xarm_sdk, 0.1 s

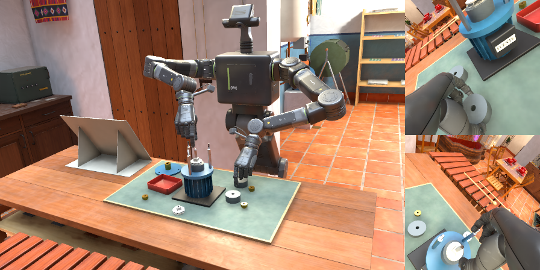R 564 1 1084, -4 9 -99, 93 37 0, 35, tips 15 13 125, 15 81 126, 6 43 74, -10 40 66, -21 39 60. L 433 128 877, -1 -11 -99, -100 4 0, 35, tips 15 -12 124, 15 -80 126, 6 -45 62, -10 -43 56, -22 -42 51. Base. Camera 1572 613 1519, -82 -47 -33, -47 88 -7
right.set_servo_cartesian([563.9, 1.5, 1084.2, -179.9, -5.7, 112.0])
right.set_gripper_position(308)
right.move_thumb(15.2, 12.6, 124.5)
right.move_index(15.5, 81.1, 125.6)
right.move_middle(6.2, 43.5, 74.0)
right.move_ring(-9.6, 40.4, 66.0)
right.move_little(-21.2, 39.4, 59.5)
left.set_servo_cartesian([433.3, 128.2, 877.2, 179.9, -6.2, -92.1])
left.set_gripper_position(309)
left.move_thumb(15.0, -12.4, 124.5)
left.move_index(15.4, -79.9, 125.5)
left.move_middle(6.1, -44.7, 62.3)
left.move_ring(-9.8, -42.7, 55.7)
left.move_little(-21.8, -41.9, 50.5)
base.move(0.0, 0.0, 0.0)

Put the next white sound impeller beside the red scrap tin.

right.set_servo_cartesian([563.7, 2.9, 1062.0, -180.0, -5.7, 112.0])
right.set_gripper_position(307)
right.move_thumb(14.9, 12.6, 124.5)
right.move_middle(6.2, 43.7, 73.8)
right.move_little(-21.0, 39.5, 59.5)
left.set_servo_cartesian([433.4, 128.3, 877.3, 179.9, -6.2, -92.1])
left.set_gripper_position(175)
left.move_thumb(15.4, -24.7, 123.3)
left.move_index(16.3, -68.0, 124.4)
left.move_middle(6.1, -44.2, 62.6)
left.move_ring(-10.1, -42.1, 55.9)
left.move_little(-21.3, -41.5, 50.9)
base.move(0.0, 0.2, 0.0)
